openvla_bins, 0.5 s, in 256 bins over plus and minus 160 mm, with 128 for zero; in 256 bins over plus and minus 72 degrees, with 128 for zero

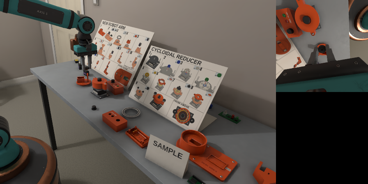R -280 -136 1055, -8 87 49, -78 25 -57, 25. Camera 508, 5 -89 -45

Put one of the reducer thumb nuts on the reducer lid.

193 166 88 129 91 105 0
